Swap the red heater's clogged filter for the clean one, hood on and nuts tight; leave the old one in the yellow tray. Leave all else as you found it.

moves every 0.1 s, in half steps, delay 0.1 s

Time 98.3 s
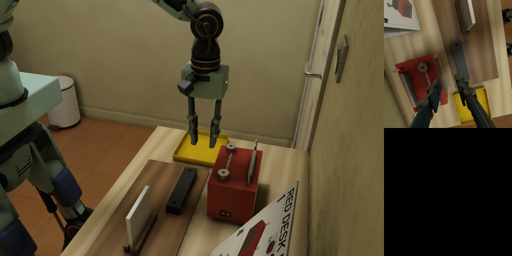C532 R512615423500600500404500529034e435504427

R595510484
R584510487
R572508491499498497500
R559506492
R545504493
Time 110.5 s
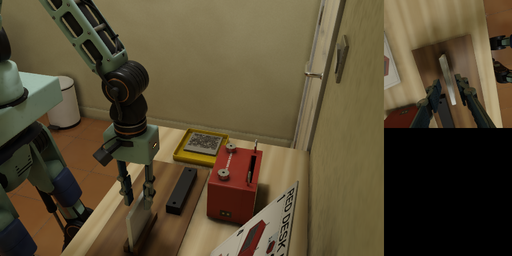C532 R469635390500600501404500528035e416497409

hold
R500500500500500500465
hold
hold
hold
hold
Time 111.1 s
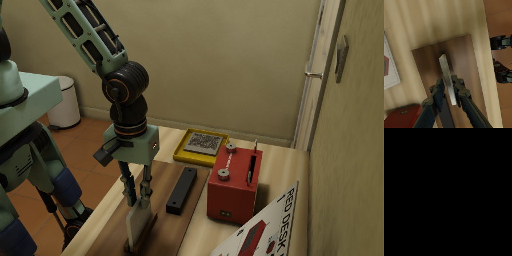C532 R469635390500600500404500528010e416497409

hold
hold
hold
hold
hold
R500476500
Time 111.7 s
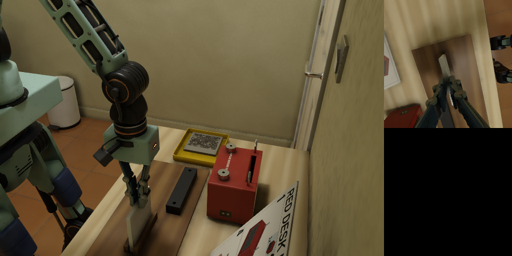C532 R469635390500600500404500528009e416497409

R503450499498500499500
R511430505497500493500
R522418509496500488500
R529408511495500485500
R534404514495500482500
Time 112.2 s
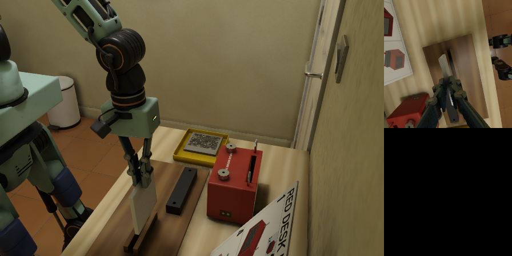C532 R474615392508600497404509528009e406488418

R540406516494500480500
R548410518494500480500
R561424524494500480500
R576440529493500477500
R589464535492500476500
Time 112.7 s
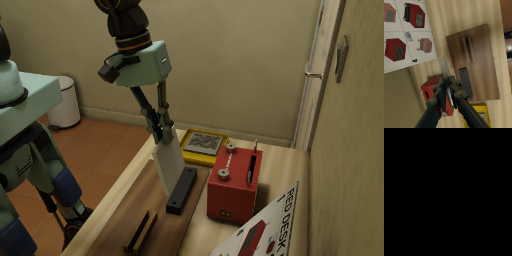C532 R488593398527596490408529527009e397481428

R595486541492500479500
R597498542500500493500
R596504539505500510500
R596506539508498521500
R595506541509498527500
